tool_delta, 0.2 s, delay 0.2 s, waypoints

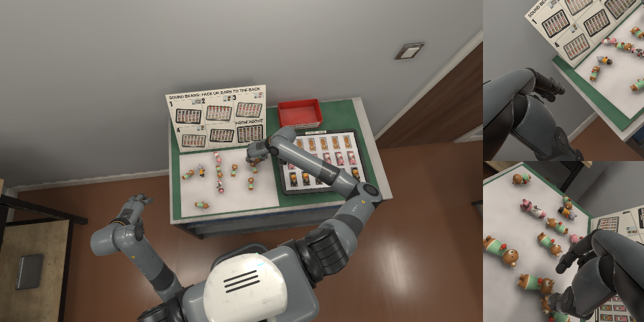R 55 1131 439, -1 100 0, -100 -1 1, 17, tips 17 23 124, 26 69 125, 6 44 75, -13 40 67. L -360 982 162, 1 100 0, -6 0 -100, 96, tips 17 13 122, 29 -106 123, 6 -107 125, -18 -107 121. Base. Camera 2093, -1 93 36, 100 1 0

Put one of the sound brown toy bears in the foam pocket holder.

R508502505500500500499t500500500i500500500m500500500r500501500 L500499500500499498500 B500500500
